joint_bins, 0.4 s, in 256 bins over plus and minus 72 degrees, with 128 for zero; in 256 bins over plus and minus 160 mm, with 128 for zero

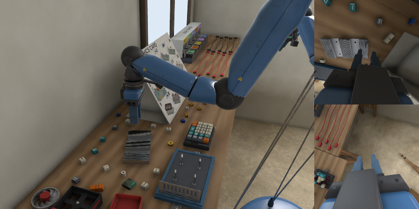R joints 29 -8 138 0 -95 0, 411 -398 192, 50 -27 -82, -48 -88 0, 28. L joints 31 14 96 0 -111 10, 454 436 76, 0 -1 -100, 65 -76 1, 28. Torso joints 702. Base. Camera -238 895 564, 69 -56 -47, -63 -78 0

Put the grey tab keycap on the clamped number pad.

128 128 128 128 128 128 75 127 151 88 128 146 132 77 128 128 128 128
